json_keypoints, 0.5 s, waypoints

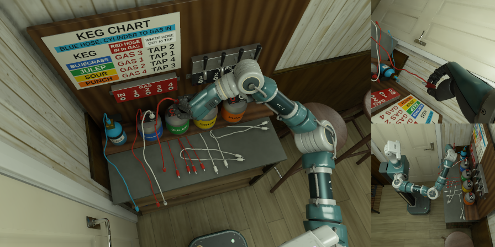R 566 122 1383, 60 65 -47, -79 58 -21, 10, tips 14 33 125, 25 57 126, 7 59 125, -10 43 56, -22 41 51. Base. Camera 188 190 2057, 41 -9 -91, -22 -97 0
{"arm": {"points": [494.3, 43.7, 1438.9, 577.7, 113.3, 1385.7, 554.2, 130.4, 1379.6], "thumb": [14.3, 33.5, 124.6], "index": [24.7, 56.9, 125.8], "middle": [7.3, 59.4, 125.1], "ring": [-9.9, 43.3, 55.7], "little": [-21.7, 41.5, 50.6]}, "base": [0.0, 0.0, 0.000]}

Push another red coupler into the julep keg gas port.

{"arm": {"points": [476.5, 38.1, 1437.9, 554.3, 113.5, 1385.4, 538.1, 124.6, 1381.2], "thumb": [19.6, 64.5, 111.5], "index": [20.9, 41.5, 119.6], "middle": [5.6, 45.5, 118.2], "ring": [-10.2, 42.7, 56.0], "little": [-21.2, 41.1, 51.5]}, "base": [0.1, 0.1, 0.000]}
